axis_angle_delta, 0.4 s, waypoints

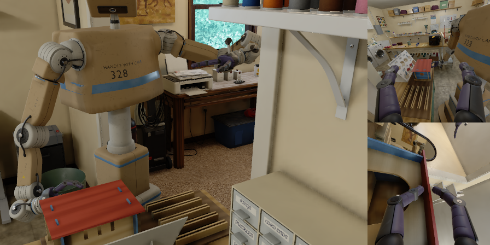R 251 -379 150, 75 53 40, -47 0 88, 17, tips 0 -19 146, 0 15 147. L 377 133 501, -22 -97 -13, -97 23 -5, 126, tips 0 75 146, 0 -74 147. Base. Camera 1179 -939 777, -61 71 -35, 76 65 0

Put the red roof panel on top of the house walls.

right position: -5.7 0.9 0.9; gripper: 4.9; thumb: 0.0 -1.5 0.0; index: 0.0 1.8 0.0
left position: -0.1 0.0 0.0; rotation: -0.13 -0.98 0.17 0.1
base: 0.0 0.0 0.0
